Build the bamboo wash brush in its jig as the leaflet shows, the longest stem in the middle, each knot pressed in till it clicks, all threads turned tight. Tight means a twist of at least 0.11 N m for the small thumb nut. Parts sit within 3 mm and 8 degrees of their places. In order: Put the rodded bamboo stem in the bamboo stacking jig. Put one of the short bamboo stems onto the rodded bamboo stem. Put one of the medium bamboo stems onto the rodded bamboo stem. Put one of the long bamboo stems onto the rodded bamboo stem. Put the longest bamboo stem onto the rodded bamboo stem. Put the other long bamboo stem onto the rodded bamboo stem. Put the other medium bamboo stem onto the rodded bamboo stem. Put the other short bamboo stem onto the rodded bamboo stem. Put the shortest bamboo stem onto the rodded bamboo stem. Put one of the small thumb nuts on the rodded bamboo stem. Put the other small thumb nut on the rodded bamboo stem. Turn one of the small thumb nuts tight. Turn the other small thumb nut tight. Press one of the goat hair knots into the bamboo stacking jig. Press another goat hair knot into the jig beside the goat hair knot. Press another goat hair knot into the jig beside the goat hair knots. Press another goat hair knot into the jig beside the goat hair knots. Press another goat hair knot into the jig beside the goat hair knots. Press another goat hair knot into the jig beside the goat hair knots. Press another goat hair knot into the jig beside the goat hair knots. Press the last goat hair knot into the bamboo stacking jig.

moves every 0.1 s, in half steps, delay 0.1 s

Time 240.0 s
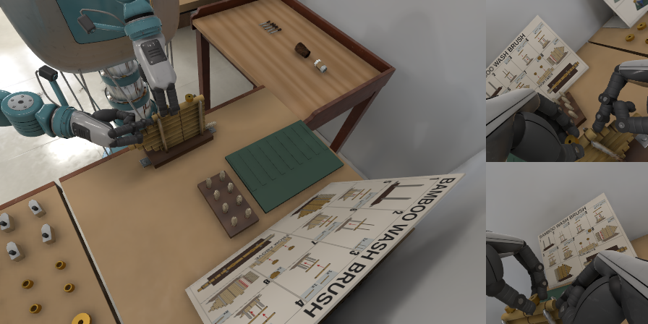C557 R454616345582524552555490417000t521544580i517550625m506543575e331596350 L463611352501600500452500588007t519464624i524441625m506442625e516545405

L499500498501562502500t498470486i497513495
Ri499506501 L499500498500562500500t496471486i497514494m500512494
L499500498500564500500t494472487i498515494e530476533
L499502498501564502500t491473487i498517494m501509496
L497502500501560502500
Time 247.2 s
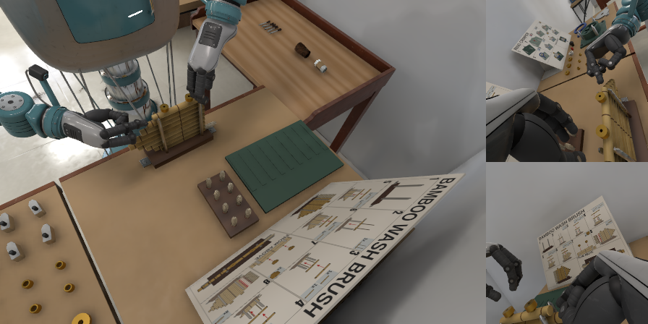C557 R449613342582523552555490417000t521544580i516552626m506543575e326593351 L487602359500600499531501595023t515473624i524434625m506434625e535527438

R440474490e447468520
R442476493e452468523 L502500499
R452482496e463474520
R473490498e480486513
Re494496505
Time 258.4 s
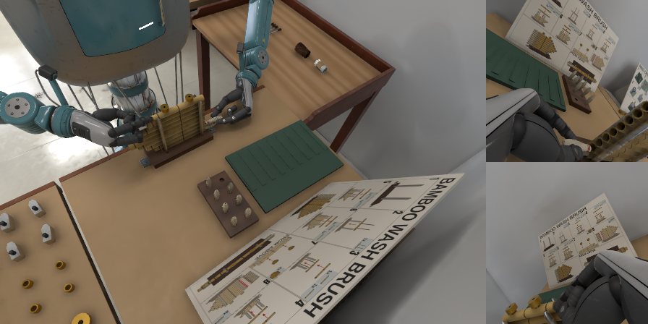C557 R454616345582524552555490417000t521544580i518544623m506543575e331595349 L491640373420520444440482578000t515464624i516442625m507455563e515591481

Ri499502500 L500500500500498500500t505476490i505524489
Ri499500500 L499498498498494501500t505473488i505526487
Ri500501500 L495498496500492503500t505472488i506527487
Ri500502501 L492500496i505527487
L491500494
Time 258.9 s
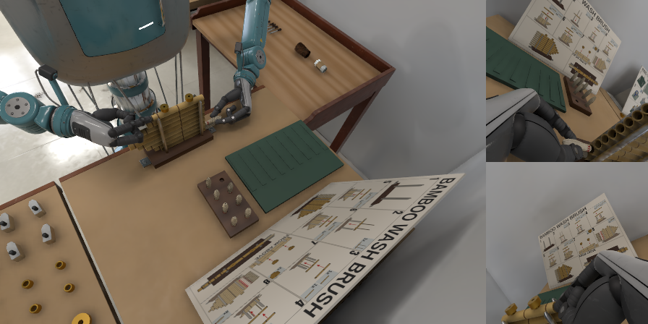C557 R454616345582524552555490417000t521544580i518545623m506543575e331595349 L490640372422519440437482576000t515464624i516443625m507455563e513593482

L488498491
Ri499503501 L491498492
Ri499503501 L495500496
Ri499503501
hold
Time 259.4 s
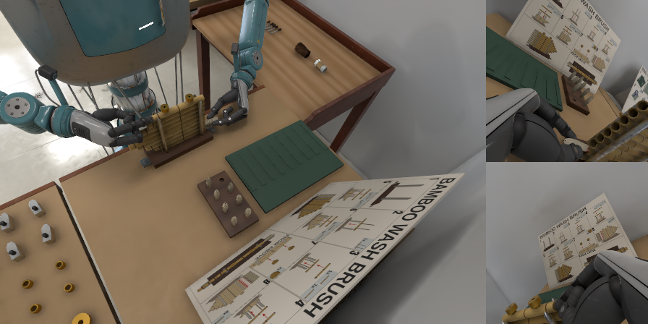C557 R454616345582524552555490417000t521544580i517548624m506543575e331595349 L488640371422519440437482576000t515464624i517443625m507455563e512594481

hold
Ri499502501 L496500498t505470486i505530485
L494500495i505530484
L490500493
R501500502 L488500491
R502500503 L484500489
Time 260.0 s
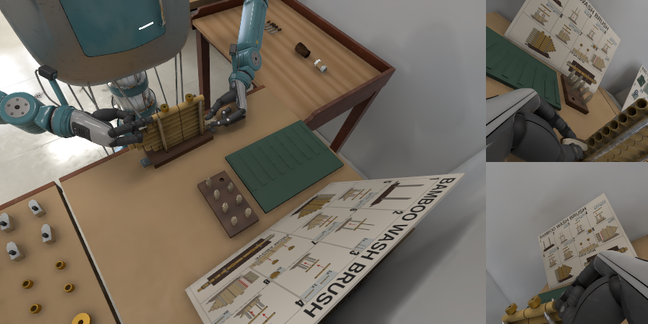C557 R454616345582524552555490417000t521544580i517547624m506543575e331595349 L487640370422520440437482576000t515463624i516443625m507455563e512594480

L483500488
L483498490
Ri499503501 Lt504469485
L492498496
R501502502 L500498503
L506500505
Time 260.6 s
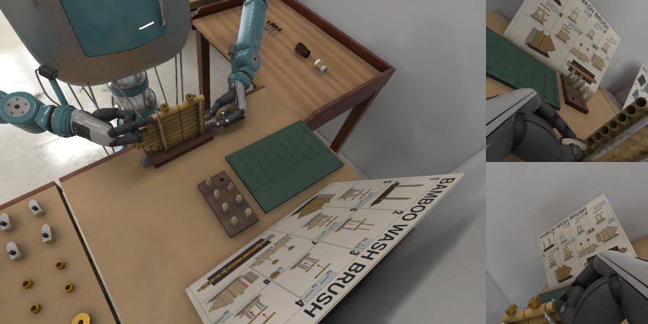C557 R454615345582524552555490417000t521544580i517548625m506543575e331595349 L487640370422520440437482576000t514463624i516443625m507455563e512594480

L510500507
hold
hold
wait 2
R500500503i499500500
R501500504i500499500
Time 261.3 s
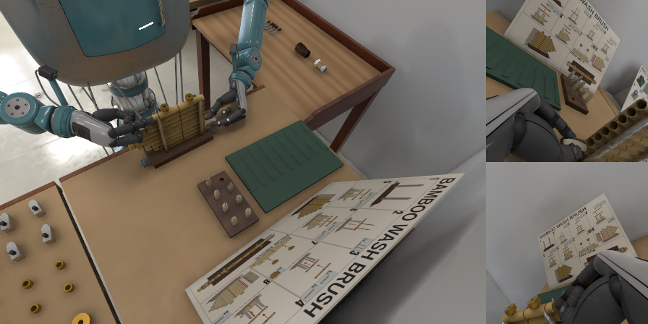C557 R454616345582524552555490417000t521544580i517549625m506543575e331595349 L487639370422519440437482576000t514463624i516443625m507455563e512594481

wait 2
Lt502484494i502516494
Ri500498499 Lt500499500i500501500
Lt500501500i500499500
Ri500498499 L506502505t500501500i500499500
Ri500498499 Lt500501499i500499499
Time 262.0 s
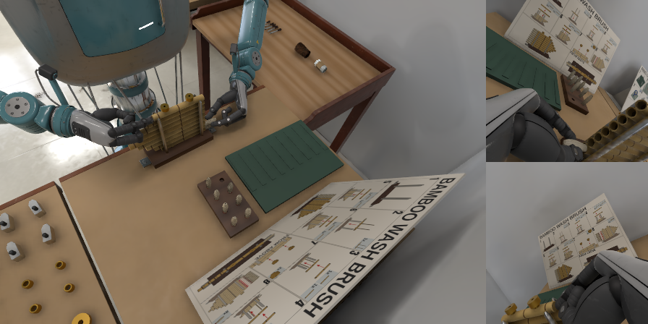C557 R454616345582524552555490417000t521544580i517549625m506543575e331595349 L488639371422519440437482576003t514466625i516441626m507455563e512594481

Ri500497499 Lt500502499i500498499
Lt501507500i500493500m500501504
Lt501506500
Li499497500m500502505
Lt500501500m500500506
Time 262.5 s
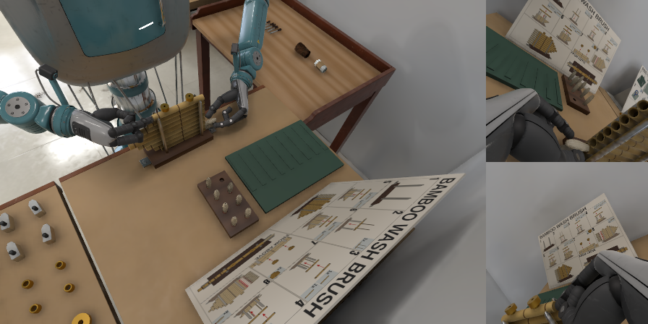C557 R454616345582524552555490417000t521544580i517548624m506543575e331595349 L488640371422519440437482576011t515472624i516434626m507456566e512594481

L510496507
L532490519500500497500m499499504
L540482513506502488500
L532472489512506473500m500500502
L523464468518510464500m500500502
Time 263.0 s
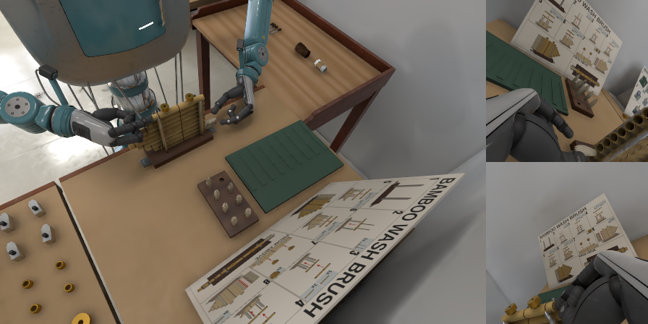C557 R454616345582524552555490417000t521544580i517548624m506543575e331595349 L494637373423526442437483576012t515472624i515434625m506456572e520587481

L518464461520508463500
L515468464518506464500
Ri500498499 L512472466516508465500e556442438
L509474466518508467500e541454442
L505472454522510459500e533466428
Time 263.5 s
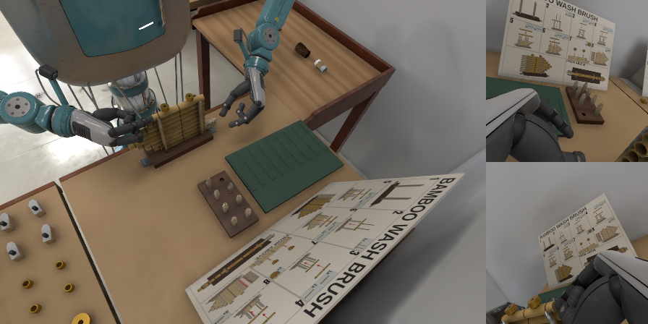C557 R454616345582524552555490417000t521544580i517547624m506543575e331595349 L499630364433559454438491578012t515472624i515434625m506457574e538570466

Ri499500500 L496468428530512443500
Ri500499500 L483472408537516430500
L467484392541518424500
Ri501497499 L455496386540518423500e446482275
Ri500498499 L446504388538516427500e409478283
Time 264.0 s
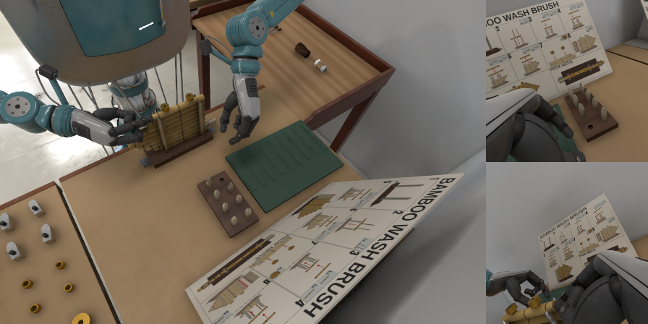C557 R454616345582524552555490417000t521544580i518546624m506543575e331595349 L496626343474596486446498584012t515472624i515434625m506457574e538565421

L449506398532512436500e391478319
Ri500498499 L459506426522510453500
L475504454513506470500
L490502480505502486500
hold
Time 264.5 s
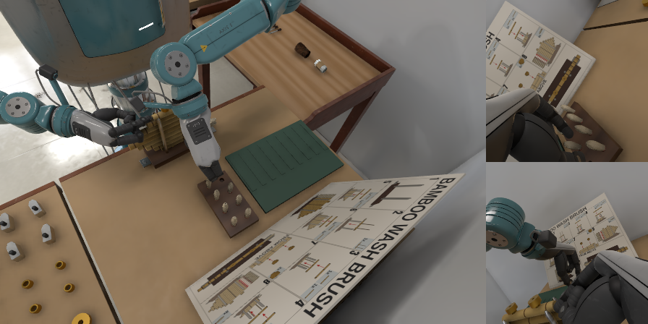C557 R454616345582524552555490417000t521544580i518543623m506543575e331595349 L488628323518598510455499589012t515472624i515434625m506457574e518562392

Ri500499499
L499500498
Ri500499500 L499508498
Ri500499500 L497530500500500500500
L498548501
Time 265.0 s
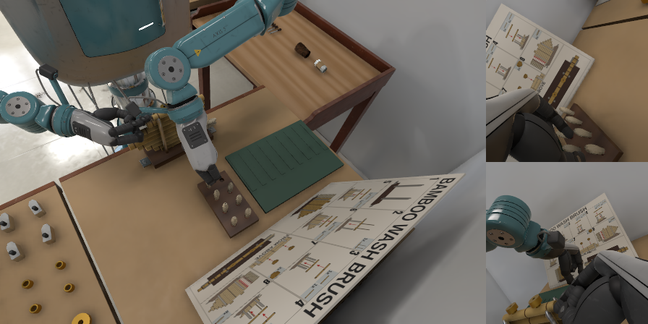C557 R454616345582524552555490417000t521544580i518542622m506543575e331595349 L487630323518598510454499589012t515472624i515434625m506457574e517564392

L498548501
L501538502
L500518500
L500504500
Ri500501500
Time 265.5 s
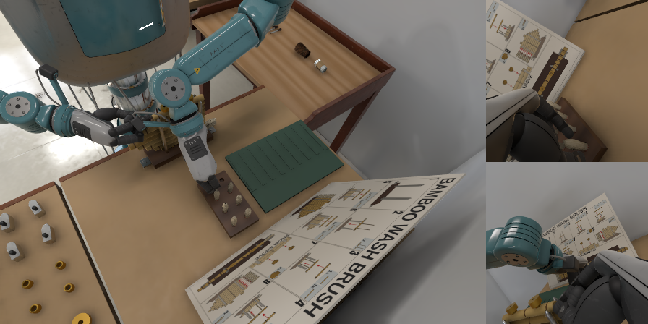C557 R454616345582524552555490417000t521544580i518541622m506543575e331595349 L487638323518598510454500589012t515472624i515434625m506457574e515568392

Lt500496500i500504500
hold
Lt500496500i500504500
Lt500496500i500505500
Ri500499500
Lt500497500i501505500
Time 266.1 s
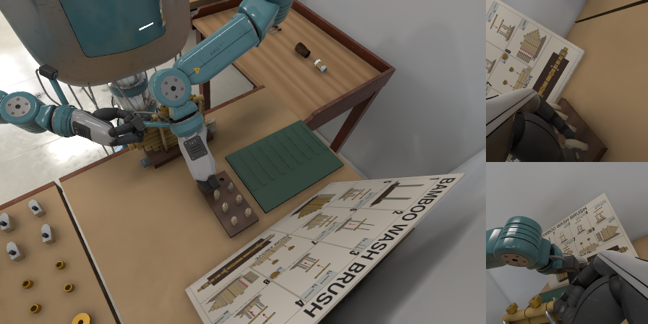C557 R454616345582524552555490417000t521544580i518542622m506543575e331595349 L487638323518598510454500589004t515467624i516440625m506457574e515568392

Ri500498499 Lt501500500i500502500
Lt501494498i501507497m500500499
Lt501487496i502513495m500500497
Ri499502501 Lt502483494i503515494
Ri499505503 Lt501484494m500500497
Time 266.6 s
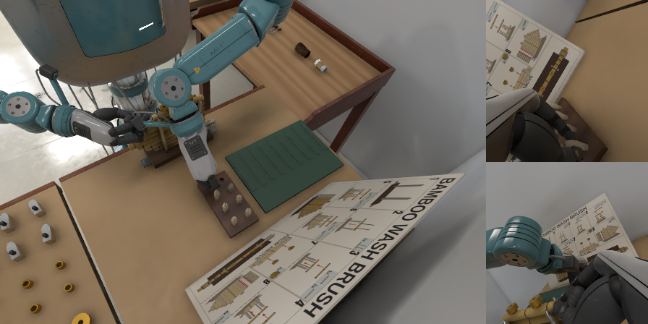C557 R454616346582524552555490417000t521544580i519540621m506543575e331595349 L487638323518598510454500589001t515466624i516443625m506456572e515568392

Ri499505503 Lm500500497
Ri499506503 Li502515494m500500497
Lt502485495m500500497
Ri498509503
L500496500t503485495m500500497
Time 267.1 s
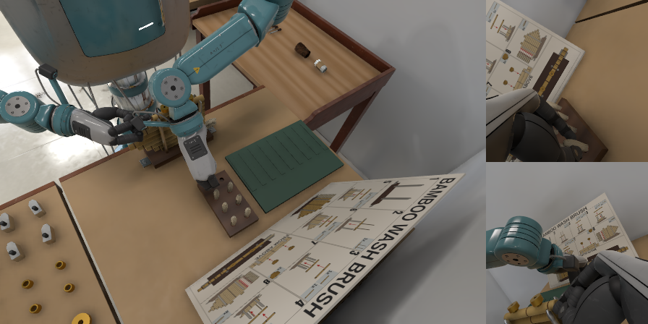C557 R454616346582524552555490417000t521544580i518541622m506543575e331595349 L487638323518598510454500589000t514465623i517443625m506456568e515568392

Ri498511504 L500482500e504484495
Ri498512504 L502464499m500500497
Ri498513504 L501444502
L506438515496498511500
Ri498514504 L519456546485494534500m500499498
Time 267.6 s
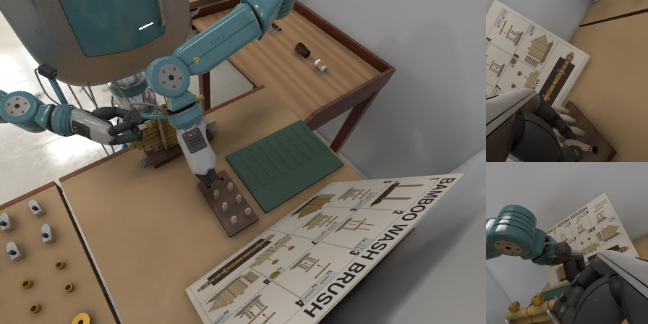C557 R453616346582523552556490418000t521544580i518543623m506543575e331595350 L487629324518598509454500589000t515465624i517443625m506456564e520562394

Ri497514504 L532478573475490554500e600510620
Ri497515504 L537498590470488563500e599522658
Ri497516504 L536510595468486567500e579528681
L535514596467486570500
Ri497517505 L535516596467486570500
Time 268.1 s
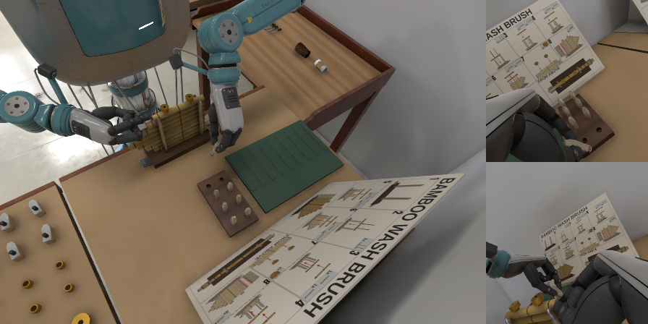C557 R453616346582523552556490418000t521544580i518543623m506543575e331595350 L493625344469593483446498584001t515465624i517443625m506455563e541568435

Ri497518505 L535518596467486570500
Ri497516504 L532520589469488566500
Ri497518505 L522520573475492554500
Ri497517505 L512522559480494543500
Ri497518505 L508524551482492539500
